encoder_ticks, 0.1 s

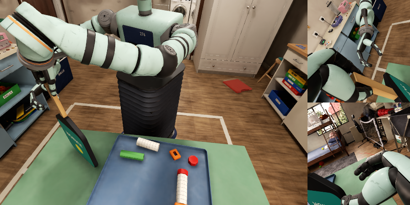R joints 58 55 -53 103 -139 19 -83, 584 -48 212, 4 94 -34, 100 -5 0, 42, tips 13 12 105, 18 66 106, 3 67 105. L joints 95 38 -44 56 140 -111 -16, 609 82 335, 0 0 -100, 4 100 0, 8, tips 13 -23 104, 14 -50 106, 6 -38 53. Torso joints 191. Base. Camera 756 525 599, -66 -43 -62, -57 82 5
2703,2670,1441,3220,462,2264,1106,42,13,12,105,18,66,106,3,67,105,3126,2479,1548,2680,3641,790,1865,8,13,-23,104,14,-50,106,6,-38,53,191,0,0,2048

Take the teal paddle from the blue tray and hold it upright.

2712,2660,1438,3209,462,2267,1104,42,13,12,105,18,66,105,4,67,105,3125,2483,1552,2651,3647,772,1843,0,15,-40,99,15,-34,100,6,-38,53,191,0,0,2048
